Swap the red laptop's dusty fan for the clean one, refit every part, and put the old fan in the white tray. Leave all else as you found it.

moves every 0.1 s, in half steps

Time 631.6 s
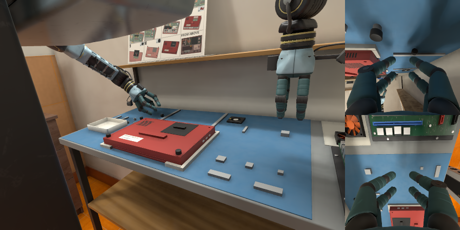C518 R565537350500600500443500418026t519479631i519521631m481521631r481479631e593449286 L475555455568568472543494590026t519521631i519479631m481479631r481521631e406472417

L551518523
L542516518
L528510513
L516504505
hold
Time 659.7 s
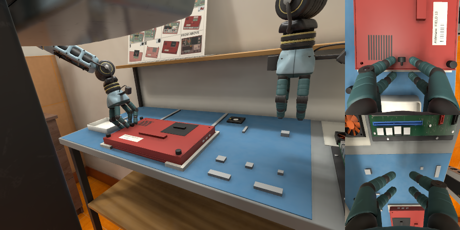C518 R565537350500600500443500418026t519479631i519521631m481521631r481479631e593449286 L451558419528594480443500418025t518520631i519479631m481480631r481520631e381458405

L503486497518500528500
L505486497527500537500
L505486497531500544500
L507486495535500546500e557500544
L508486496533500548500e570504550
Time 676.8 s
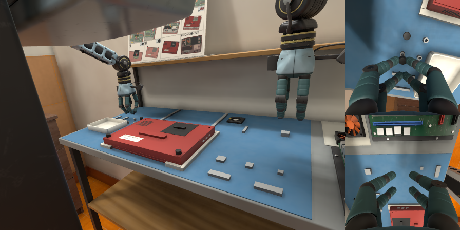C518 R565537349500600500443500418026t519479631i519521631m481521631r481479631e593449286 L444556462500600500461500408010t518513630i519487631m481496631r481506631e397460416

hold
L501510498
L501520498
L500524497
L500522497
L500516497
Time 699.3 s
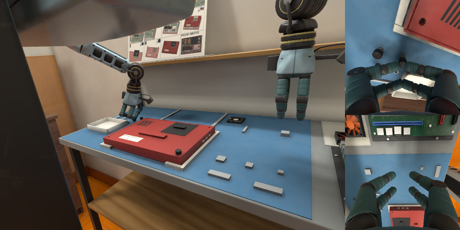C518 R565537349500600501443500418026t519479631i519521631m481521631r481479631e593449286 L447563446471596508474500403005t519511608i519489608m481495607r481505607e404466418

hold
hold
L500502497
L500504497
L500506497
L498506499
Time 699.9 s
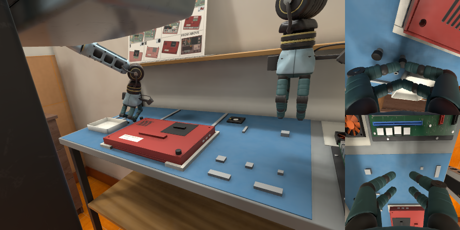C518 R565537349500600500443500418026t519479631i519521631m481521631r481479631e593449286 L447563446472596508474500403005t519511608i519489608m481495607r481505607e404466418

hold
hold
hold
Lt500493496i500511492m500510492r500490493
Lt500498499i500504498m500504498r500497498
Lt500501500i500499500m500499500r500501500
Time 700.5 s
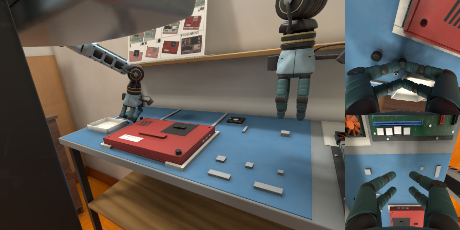C518 R565537349500600500443500418026t519479631i519521631m481521631r481479631e593449286 L447564446472596508474500403006t519511608i519489608m481495608r481505608e405466418

Lt500503500i500497500m500497500r500503500
Lt500506500i500494500m500495499r500504499
Lt500509501i500491501m500487500r500513500
Lr500512501
Lm500491501r500510501
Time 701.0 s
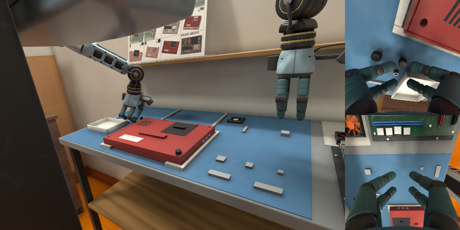C518 R565537349500600500443500418026t519479631i519521631m481521631r481479631e593449286 L447564446472596508474500403023t519520609i519481609m481482608r481517608e405466418

Lr500505501
Li500499500
hold
Li500499500m500499500
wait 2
L500496497
hold
L500494497
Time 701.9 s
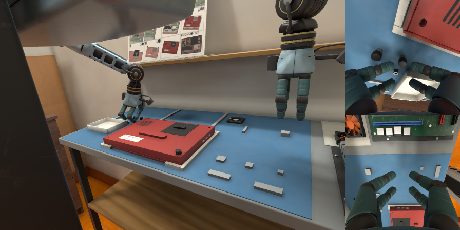C518 R565537349500600500443500418026t519479631i519521631m481521631r481479631e593449286 L447564445472596508474500403026t519521609i519479609m481479609r481521609e404466418

L500490500
L500484500
L500464497
L503442490
L519428461498502499500
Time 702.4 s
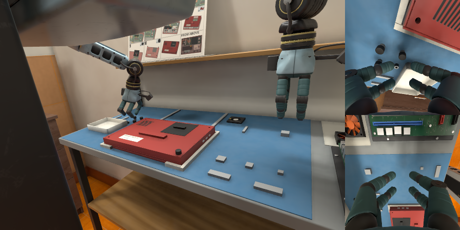C518 R565537350500600500443500418026t519479631i519521631m481521631r481479631e593449286 L447557445472596508474500404026t519521609i519479609m481479609r481521609e402464417

L538428428498504499500e492474501
L555444395498508499500
L567462374498510499500
L571478362497512497500
L575486357497512497500
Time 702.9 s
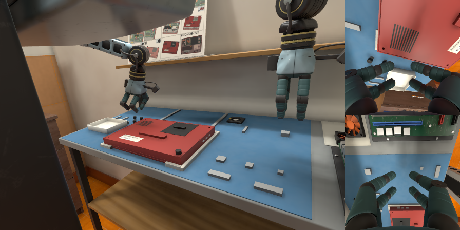C518 R565537349500600500443500418026t519479631i519521631m481521631r481479631e593449286 L459548423474596509468500405026t519521609i519479609m481479609r481521609e403462418

L575490354497512497500
L575494354497512497500
L575498354497512497500
L573500353497512497500
L575502354498512496500e623540497
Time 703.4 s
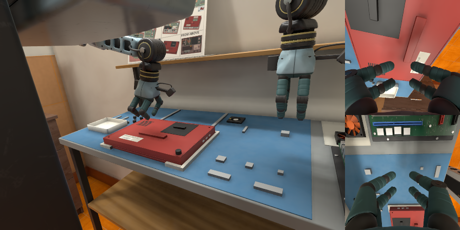C518 R565537349500600500443500418026t519479631i519521631m481521631r481479631e593449286 L475547394476597510460500408026t519521609i519479609m481479609r481521609e421468421

L575506354497512495500
L575510354497512495500
L572512358498512496500
L569512365498510496500
L560514379498510496500
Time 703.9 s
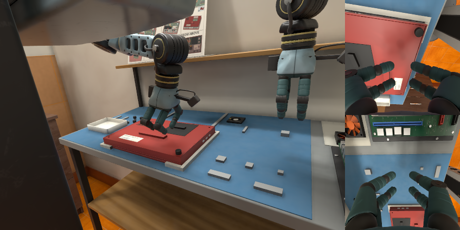C518 R566537349500600500443500418026t519479631i519521631m481521631r481479631e593449286 L490550366479597512453500412026t519521609i519479609m481479609r481521609e448478415

L542522413
L523530449
L509526479
hold
hold
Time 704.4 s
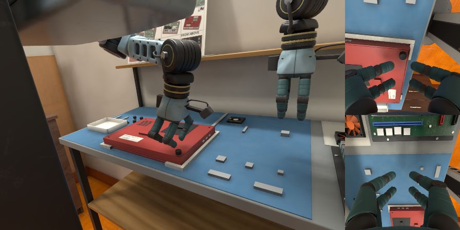C518 R566537349500600501443500418026t519479631i519521631m481521631r481479631e593449286 L494554357480597511451500413026t519521609i519479609m481479609r481521609e458483408

hold
hold
L497516497
L496530499498502499500
L496536499
L496530499
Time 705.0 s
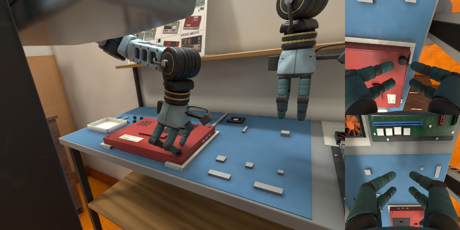C518 R566537349500600501443500418026t519479631i519521631m481521631r481479631e593449286 L494558357480597511450500413026t519521609i519479609m481479609r481521609e457484407

hold
L498508499
hold
hold
L497500500
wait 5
Lt500495500i500505500m500505500r500495500
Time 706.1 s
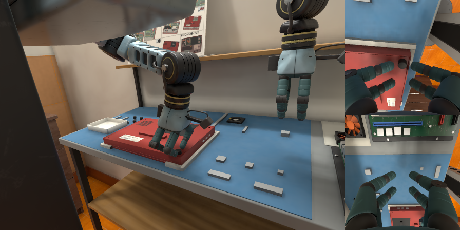C518 R566537349500600501443500418026t519479631i519521631m481521631r481479631e593449286 L494560357481598511450500414026t519521609i519479609m481479609r481520609e457485407

L496500502
Lt500495500i500505500r500495500
Lt500495500i500505500m500505500r500495500
Lt500495500i500505500m500505500r500495500
L498498499t500495500i500505500r500495500
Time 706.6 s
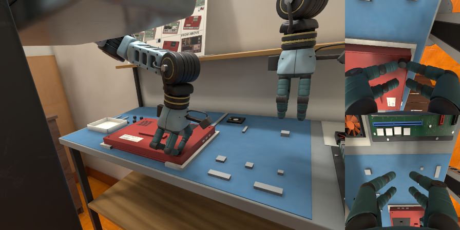C518 R566537349500600501443500418026t519479631i519521631m481521631r481479631e593449286 L494560357481598511450500414012t519513609i519485609m481486609r481513609e457485407

Lt500501500i500499500m500505500r500495500
Lm500505500r500495500
Lr500495500
Lm500505500r500495500
Lm500505500
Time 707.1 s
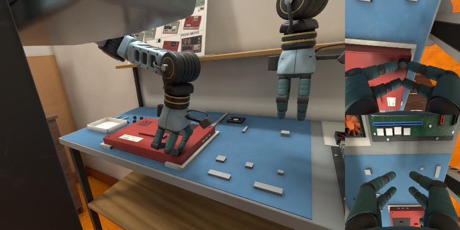C518 R566537349500600501443500418026t519479631i519521631m481521631r481479631e593449286 L494560357481598511450500414014t519515609i519485609m481493609r481506609e457485407

Lt500494496i500510494m500508494r500493494
Lt500487490i500519485m500515485r500485484
Lt500484487i500522479m500519478r500480477
Lt500488491i500517485m500517482r500482481
Li500518485m500517483r500482482
Lt500487490i500518484m500518482
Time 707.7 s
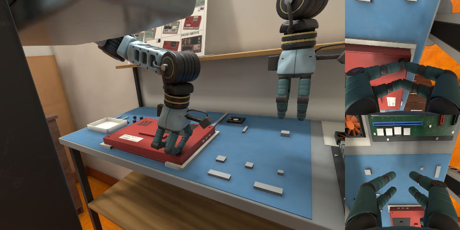C518 R566537349500600501443500418026t519479631i519521631m481521631r481479631e593449286 L494560357481598511450500414006t519511607i519489607m481495607r481504607e457485407

Li500519483r500481481
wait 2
L497498500t500488491i500518485m500517484r500483483
L497496500i500517486m500516485r500484484
L497494500t500489492i500516487m500515486r500484485
L497492500r500485486
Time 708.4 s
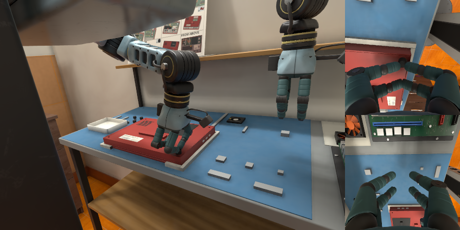C518 R566537349500600501443500418026t519479631i519521631m481521631r481479631e593449286 L494559357481598511450500414005t519511607i519489608m481495607r481504607e457485407

L497492500t500490493i500515487m500514487r500485487
hold
L497494497t500491493i500515488m500514488r500486487
hold
L498496499
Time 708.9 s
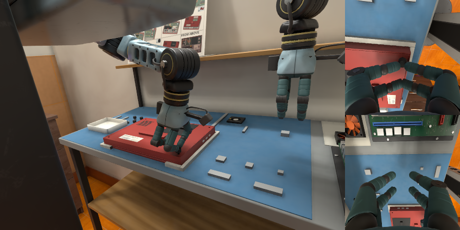C518 R566537349500600501443500418026t519479631i519521631m481521631r481479631e593449286 L494558357481598511450500414005t519511607i519489608m481495607r481504607e457484408

Lt500491494r500486488
hold
hold
L499494514500498500500
L499488533500494500500
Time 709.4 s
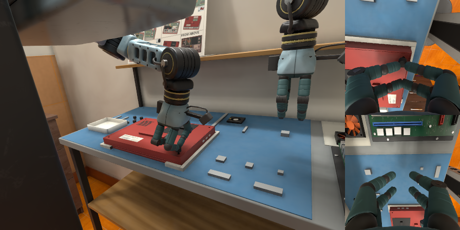C518 R566537349500600501443500418026t519479631i519521631m481521631r481479631e593449286 L494558358481597511450500413005t519511608i519489608m481495607r481505608e457484408

L499482564500488500500
L498482591500482500500
L495484614502472501500
L486488625502462501500
L472492627503454500500
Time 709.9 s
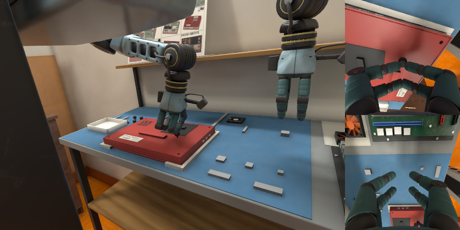C518 R566537349500600501443500418026t519479631i519521631m481521631r481479631e593449286 L493555378478597507466499406005t519511608i519489608m481495607r481505608e447478415

L454496620501450498500
L432498609501450498500
L412498596500450500500
L401498587502450501500
L398500584502452501500
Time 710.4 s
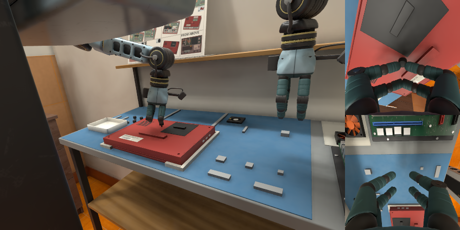C518 R565537349500600501443500418026t519479631i519521631m481521631r481479631e593449286 L478554399478598499501500400005t519511608i519489608m481495607r481505608e425473420

L399500586502452501500
L401500590502452501500
L407500595502450501500
L414502600502450501500
L417500602502450501500
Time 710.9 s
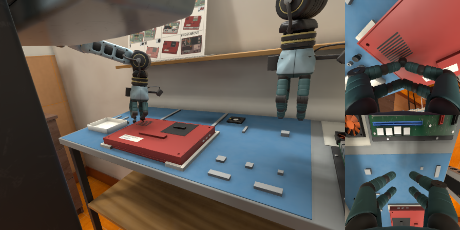C518 R565537349500600501443500418026t519479631i519521631m481521631r481479631e593449286 L460554419479597492535500406005t519511608i519489608m481495607r481505608e404467417

L418502604502450501500
L421502600502456501500
L423502597502464501500
L427502593502472501500
L432502587502478501500
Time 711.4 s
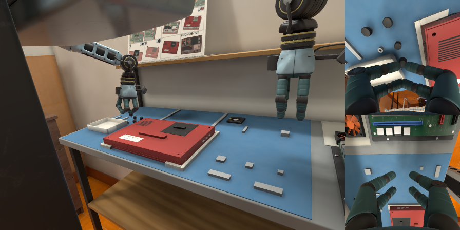C518 R565537349500600501443500418026t519479631i519521631m481521631r481479631e593449286 L444555439482597486560500420005t519511608i519489608m481495607r481505608e396464414

L443506570503484500500
L460510550501490498500
L476508527
L488504511
L496500502502500501500
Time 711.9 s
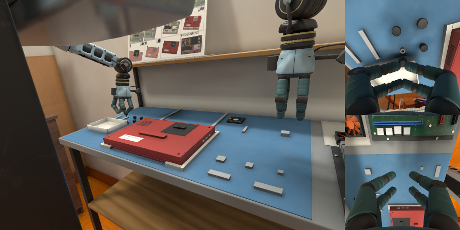C518 R565537350500600500443500418026t519479631i519521631m481521631r481479631e593449286 L438557447483597485564499423005t519511608i519489608m481495607r481505608e395465414

hold
hold
hold
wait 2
L503498497
hold
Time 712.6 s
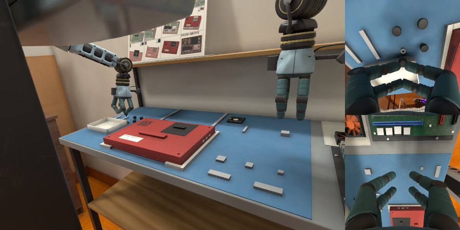C518 R565537349500600500443500418026t519479631i519521631m481521631r481479631e593449286 L438557447483597486564500423005t519511608i519489608m481495607r481505608e395465414

hold
hold
hold
L501512498
L501524498
L501530498
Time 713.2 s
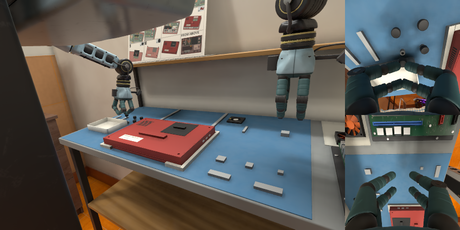C518 R565537349500600500443500418026t519479631i519521631m481521631r481479631e593449286 L438559447482597485564500423005t519511608i519489608m481495607r481505608e396465414

L501526498
L500520500
L498516499
hold
hold
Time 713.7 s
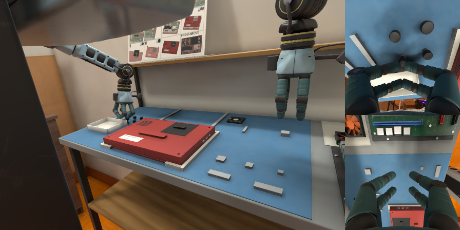C518 R565537349500600500443500418026t519479631i519521631m481521631r481479631e593449286 L438563447482597485564500423005t519511608i519489608m481495607r481505608e398467414

hold
hold
L500502497
L500504497
L500506497
hold
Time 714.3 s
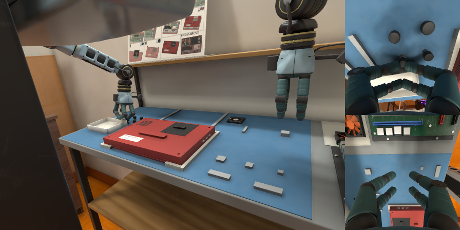C518 R565537349500600500443500418026t519479631i519521631m481521631r481479631e593449286 L438564447483597486564500423005t519511608i519489608m481495607r481505608e398468415

L500504497
hold
hold
hold
hold
R485494509 Lt500495496i500508494m500508494r500492494
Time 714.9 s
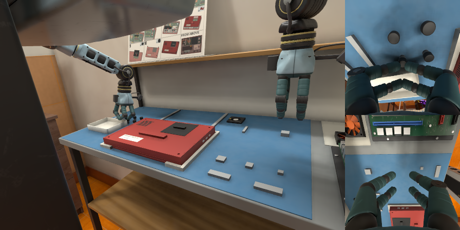C518 R565537350500600500443500418026t519479631i519521631m481521631r481479631e593449286 L438564447483597486564500423005t519511608i519489608m481495607r481505608e398468415

R467488522 Lt500500499i500500501m500500501r500500501
R436482546 L500498500t500502500i500498500m500498500r500502500
R409482568 L500498500t500505500i500495500m500496499r500504499
R386484583e474494636 Lt500510501i500490500m500488499r500513499
R373486593e458498649 L498496499t500507501i500493500m500489500r500512500e503496503
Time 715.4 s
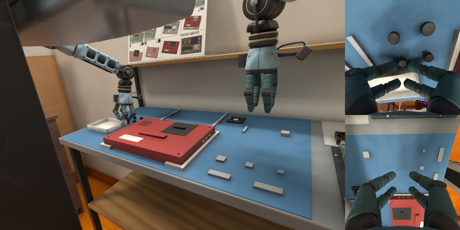C518 R553534359500600500443500418026t519479631i519521631m481521631r481479631e592448302 L438564447483597486564500423015t519516608i519485608m481490608r481510608e398468415

R368490596e446500649 Li500495501m500491501r500510501
R365492596 L500492497
R362498597 L500490497
R364502598 L500482497
R364506598 L500458497
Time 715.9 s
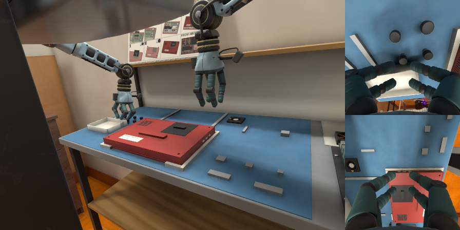C518 R523533382501600499443500418026t519479631i519521631m481521631r481479631e577450331 L438562448483597486564500423023t519520609i519480609m481481609r481520609e398466415

R368512596 L504428495
R381522583 L511396486503494497500m500499500
R400532568 L523382472508488494500
R434550547 L551406444517472485500
R464566525 L573446420525462479500
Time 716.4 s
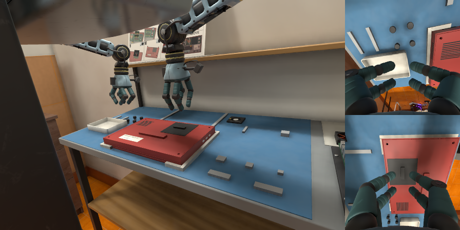C518 R502540397500600499443499418026t519479631i519521631m481521631r481479631e556457348 L443544443489599491571502430024t519520609i519480609m481480609r481520609e390460411

R487570510 L574482419523462478500
R497562503 L559502434516468480500
R502542501 L536506459
L518504478504490493500
hold
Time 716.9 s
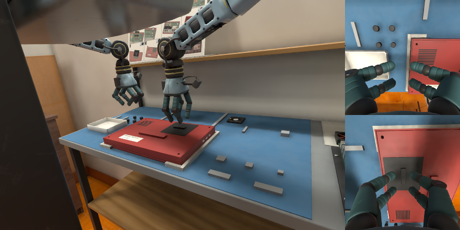C518 R501550398500600500443500418026t519479631i519521631m481521631r481479631e552464349 L452544433500600500582500443024t519520609i519480609m481480609r481520609e386459409

R501502496
R501500496500500500500
hold
hold
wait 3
R504498495
